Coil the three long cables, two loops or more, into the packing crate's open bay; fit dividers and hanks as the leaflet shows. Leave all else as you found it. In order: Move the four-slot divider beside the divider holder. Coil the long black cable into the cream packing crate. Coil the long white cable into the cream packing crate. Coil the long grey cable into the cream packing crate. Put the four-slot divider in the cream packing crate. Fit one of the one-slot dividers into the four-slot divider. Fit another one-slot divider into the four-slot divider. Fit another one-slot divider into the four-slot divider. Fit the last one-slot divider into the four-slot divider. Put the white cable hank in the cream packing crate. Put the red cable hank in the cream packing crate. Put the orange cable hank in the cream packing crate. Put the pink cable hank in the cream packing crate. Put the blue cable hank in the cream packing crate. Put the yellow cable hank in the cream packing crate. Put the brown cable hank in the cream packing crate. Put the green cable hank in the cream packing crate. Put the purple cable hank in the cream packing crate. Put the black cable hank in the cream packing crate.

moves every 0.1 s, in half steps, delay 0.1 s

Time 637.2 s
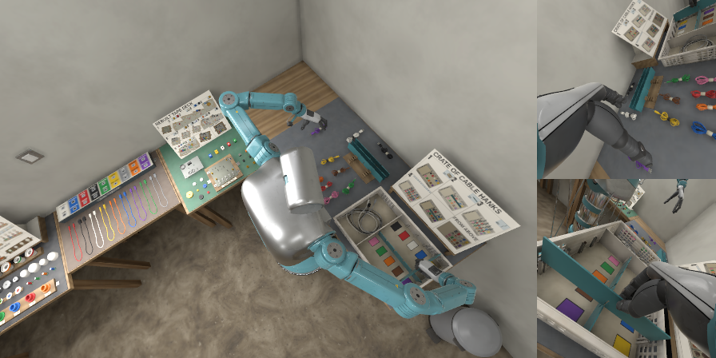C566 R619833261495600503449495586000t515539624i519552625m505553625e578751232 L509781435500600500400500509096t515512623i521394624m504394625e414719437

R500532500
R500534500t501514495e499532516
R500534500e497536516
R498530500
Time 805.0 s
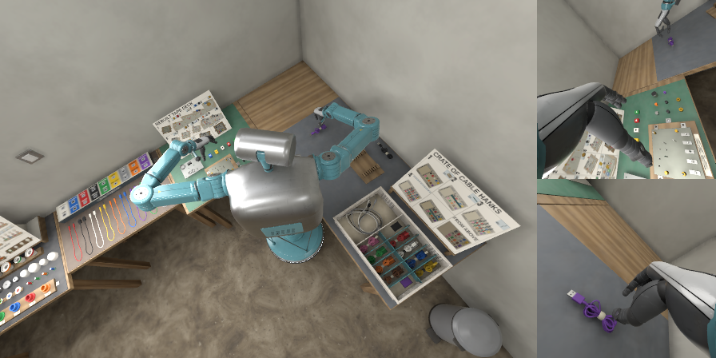C566 R521836484500600500448500585017t515524624i515569625m506543574e571757410 L366781414500600500455500411096t515512623i521394624m504394625e329719328

hold
hold
R506524494500498500500
R509550487
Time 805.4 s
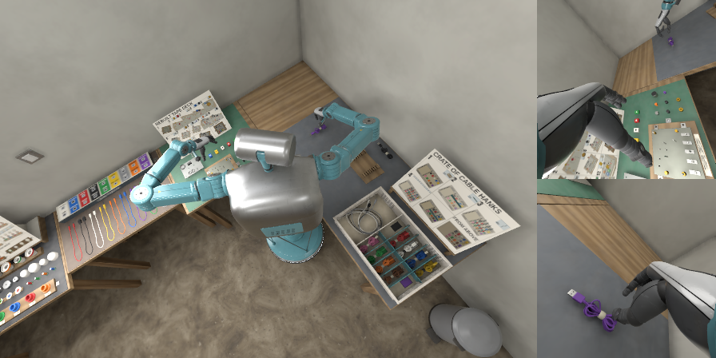C566 R521837484500600500448500585017t515524624i515569625m506543574e571757410 L366781414500600500455500411096t515512623i521394624m504394625e329719328

R509564487500498500500e488522503
R505562492
R502554496
R502542496
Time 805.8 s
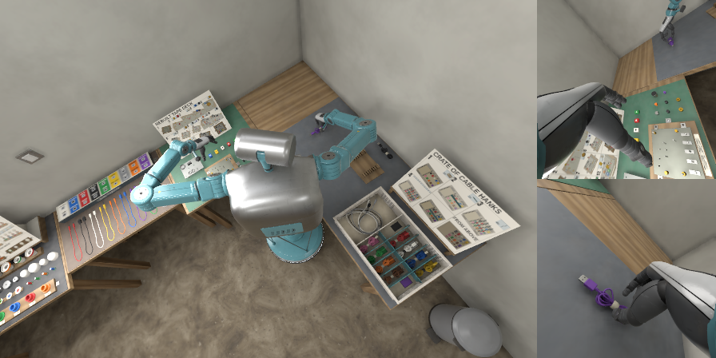C566 R522848482500600500447500584017t515524624i515569625m506543574e569761410 L366781414500600500455500411096t515512623i521394624m504394625e329719328

R502522498
R502508500
hold
hold
Rt500502500i500498500
